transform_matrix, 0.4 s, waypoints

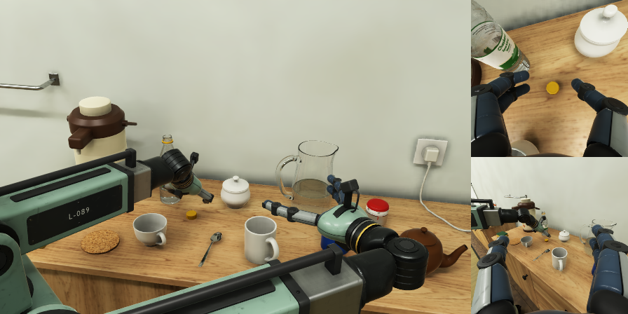R 566 -78 308, 20 98 -7, 98 -20 2, 126, tips 0 -75 146, 12 74 147, -12 74 147. L 619 356 78, 50 45 -74, 48 -86 -19, 64, tips 0 43 143, 12 -38 140, -12 -38 141. Camera -32 -554 779, 59 66 -46, 75 -66 2
right matrix: -0.002 0.980 0.199 0.566 0.072 -0.198 0.978 -0.078 0.997 0.016 -0.070 0.308; gripper: 0.126; thumb: 0.000 -0.075 0.146; index: 0.012 0.074 0.147; middle: -0.012 0.074 0.147
left matrix: 0.720 0.479 0.501 0.619 0.259 -0.856 0.447 0.356 0.644 -0.192 -0.741 0.078; gripper: 0.064; thumb: 0.000 0.043 0.143; index: 0.012 -0.038 0.140; middle: -0.012 -0.038 0.141

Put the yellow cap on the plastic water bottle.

right matrix: -0.003 0.980 0.199 0.566 0.072 -0.198 0.978 -0.078 0.997 0.017 -0.070 0.308
left matrix: 0.720 0.480 0.501 0.622 0.259 -0.856 0.447 0.361 0.644 -0.192 -0.741 0.054; gripper: 0.042; thumb: 0.000 0.030 0.132; index: 0.012 -0.030 0.131; middle: -0.012 -0.031 0.130
